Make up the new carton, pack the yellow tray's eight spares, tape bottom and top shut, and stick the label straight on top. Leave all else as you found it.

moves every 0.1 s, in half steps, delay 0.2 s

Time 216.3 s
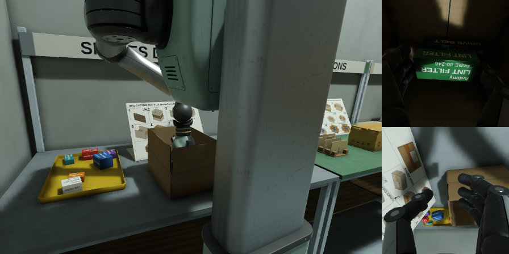C514 R520539499484598492545500411040t500471645i523528647m500528647r477528647e603462492 L498595435507599486588500547107t500564645i523439647m500438647r477438646e431482438

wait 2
Lt500499500
L500492497
L500452497
L500408497
L500388497
L501388496
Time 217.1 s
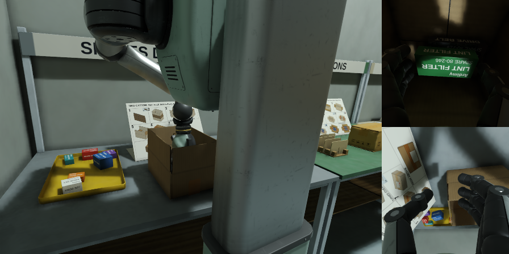C514 R520539499484598492545500411040t500471645i523528647m500528647r477528647e603462492 L498587435508599486588500547107t500563645i523439647m500438647r477438646e429475438

L499388494
L498388496t500499500i500502500m500502500r500502500e487418481
L495394496t500495500i500505500m500505500r500506500
L484404495t500492500i500508500m500508500r500509500
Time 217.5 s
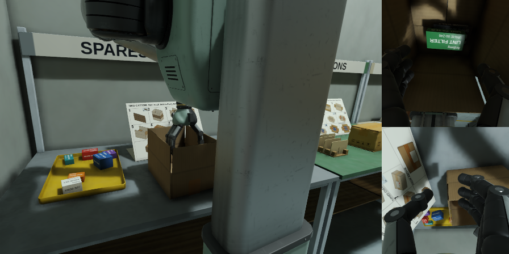C514 R520539499484598492545500411040t500471645i523528647m500528647r477528647e603462492 L498563435508599487588500547107t500563645i523439647m500439647r477438646e426458435

L446442487497496500500t500489500i500510500m500510500r500511500
L410480481498494499500t500491500i500511500m500511500r500511500
L390498477500494500500t500493500i500511500m500511500r500505500
L387502477500496500500t500494500i500505500m500505500r500505500
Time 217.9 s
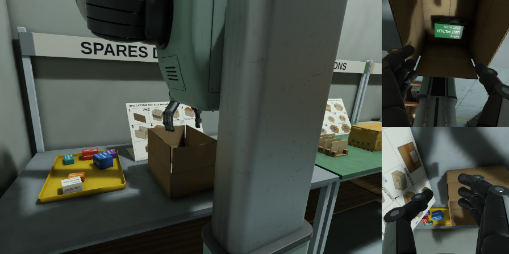C514 R520539499484598492545500411040t500471645i523528647m500528647r477528647e603462492 L490547433508599487587500549090t500555645i523448647m500448647r477448646e414449425

L391502478500496500500t500494500i500504500m500505500r500505500e420498414
L394500478500494500500t500502500m500502500r500502500e428498408
L396500479500494500500t500491500i500509500m500508500r500507500e436504404
L391502478499494502500t500500499i500501500m500501500r500502500
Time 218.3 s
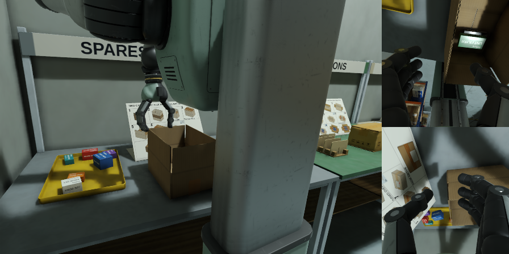C514 R520539499484598492545500411040t500471645i523528647m500528647r477528647e603462492 L465547429509599487585499552076t500549645i523456647m500456647r477455646e395449406

L393506480499494502500t500496500r500501500
L397510481502496501500
L404522481502496501500t500498500
L413534483
